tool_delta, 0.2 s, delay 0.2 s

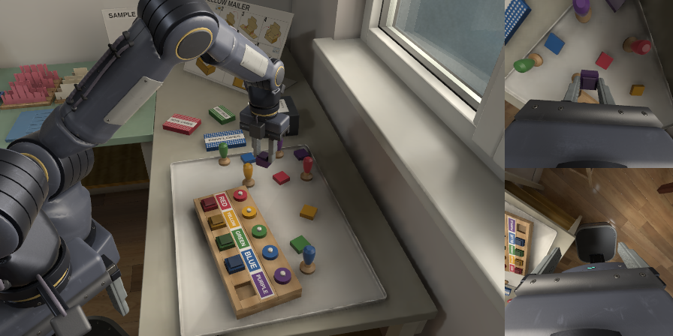R -213 437 224, 0 100 0, -64 0 -77, 110. L 18 597 784, 0 100 0, 86 0 -51, 32. Base. Camera 688, -1 63 77, 100 2 0

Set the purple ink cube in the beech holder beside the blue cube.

R500500500500500500500 L411539475500500521494 B500500500
